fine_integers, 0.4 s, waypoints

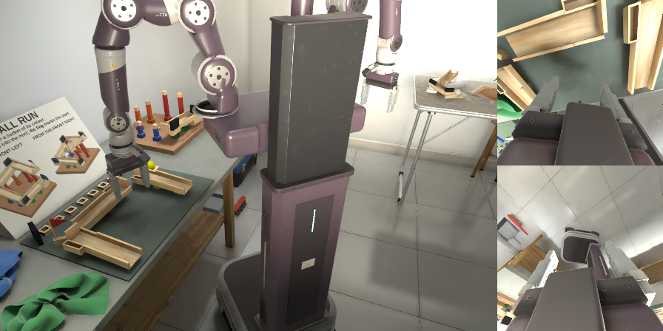R 87 -435 221, 0 0 -100, -93 -36 0, 94. L 74 454 104, 1 0 -100, 33 -95 0, 78. Base. Camera -828 463 690, 79 -33 -52, -39 -92 0
8740,-43468,22064,25855,-17831,-45,9400,7381,45351,10411,30948,5171,105,7825,0,0,0

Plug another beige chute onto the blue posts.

8703,-43450,22082,25849,-17825,-57,9400,-7346,53340,7878,29231,11542,-45,7825,2,-3,0
